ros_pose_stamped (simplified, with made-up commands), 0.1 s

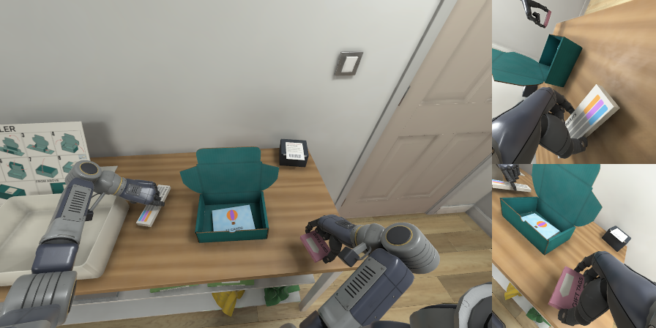R 350 -233 94, -1 21 -98, 96 26 5, 49, tips 14 4 124, 15 89 126, 6 45 63, -10 43 56, -22 42 51. L 579 281 38, 36 -9 -93, 25 97 0, 29, tips 15 -16 124, 14 -74 125, 6 -44 64, -10 -41 57, -21 -41 52. Base. Camera 116 -7 653, 72 -7 -69, -10 -99 0
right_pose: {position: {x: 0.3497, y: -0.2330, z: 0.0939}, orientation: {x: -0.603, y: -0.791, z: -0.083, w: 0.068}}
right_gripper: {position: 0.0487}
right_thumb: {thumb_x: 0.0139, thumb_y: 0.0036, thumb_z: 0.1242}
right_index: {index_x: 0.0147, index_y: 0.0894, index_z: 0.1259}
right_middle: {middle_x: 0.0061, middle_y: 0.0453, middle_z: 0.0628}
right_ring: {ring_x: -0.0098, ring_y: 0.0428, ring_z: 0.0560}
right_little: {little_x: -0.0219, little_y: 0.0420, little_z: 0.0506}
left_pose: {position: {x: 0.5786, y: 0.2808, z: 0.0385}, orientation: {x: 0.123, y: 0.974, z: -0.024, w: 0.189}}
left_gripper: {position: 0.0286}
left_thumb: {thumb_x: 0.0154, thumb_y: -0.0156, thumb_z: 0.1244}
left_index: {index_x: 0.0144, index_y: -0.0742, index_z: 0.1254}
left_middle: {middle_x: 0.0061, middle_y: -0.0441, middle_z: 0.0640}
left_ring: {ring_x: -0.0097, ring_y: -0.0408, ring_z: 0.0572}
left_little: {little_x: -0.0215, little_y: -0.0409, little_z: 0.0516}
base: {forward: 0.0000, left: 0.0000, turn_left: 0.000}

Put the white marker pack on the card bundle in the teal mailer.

right_pose: {position: {x: 0.3496, y: -0.2328, z: 0.0940}, orientation: {x: -0.603, y: -0.791, z: -0.083, w: 0.068}}
right_gripper: {position: 0.0334}
right_thumb: {thumb_x: 0.0146, thumb_y: 0.0225, thumb_z: 0.1234}
right_index: {index_x: 0.0159, index_y: 0.0703, index_z: 0.1257}
right_middle: {middle_x: 0.0061, middle_y: 0.0453, middle_z: 0.0627}
right_ring: {ring_x: -0.0100, ring_y: 0.0426, ring_z: 0.0560}
right_little: {little_x: -0.0215, little_y: 0.0420, little_z: 0.0505}
left_pose: {position: {x: 0.5785, y: 0.2806, z: 0.0786}, orientation: {x: 0.123, y: 0.974, z: -0.024, w: 0.188}}
left_gripper: {position: 0.0134}
left_thumb: {thumb_x: 0.0163, thumb_y: -0.0346, thumb_z: 0.1213}
left_index: {index_x: 0.0167, index_y: -0.0570, index_z: 0.1222}
left_middle: {middle_x: 0.0061, middle_y: -0.0448, middle_z: 0.0632}
left_ring: {ring_x: -0.0105, ring_y: -0.0416, ring_z: 0.0566}
left_little: {little_x: -0.0212, little_y: -0.0408, little_z: 0.0514}
base: {forward: 0.0000, left: 0.0002, turn_left: 0.000}
